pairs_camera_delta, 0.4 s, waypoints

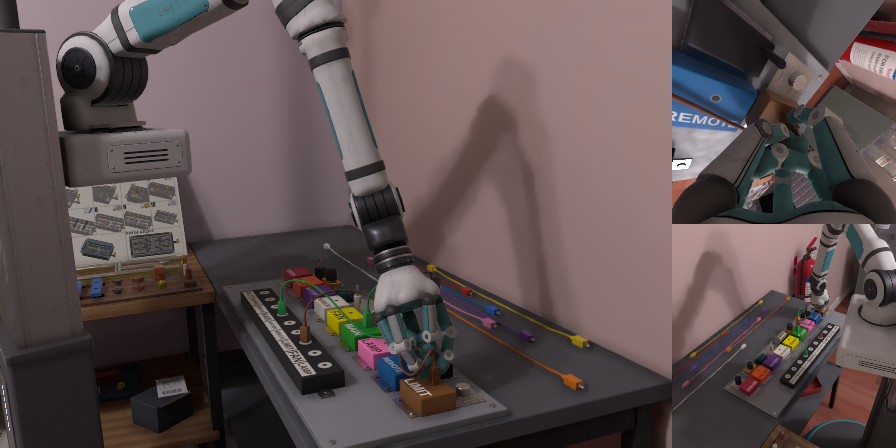R 133 208 897, 28 93 -24, -6 -23 -97, 14, tips 0 12 130, 16 -2 146, -13 -18 86, -7 6 144, 14 9 112. Base. Camera 445, -4 -98 -19

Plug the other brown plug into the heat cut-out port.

position x=-1 y=+6 z=+2 rotation rx=+4.9 ry=-0.6 rz=+2.7 grip=+1 thumb thumb_x=+0 thumb_y=+6 thumb_z=-6 index index_x=-16 index_y=+3 index_z=-9 middle middle_x=+1 middle_y=+2 middle_z=+7 ring ring_x=+13 ring_y=-10 ring_z=-11 little little_x=+6 little_y=-2 little_z=-9 | base forward=+0 left=+0 turn_left=+0.0
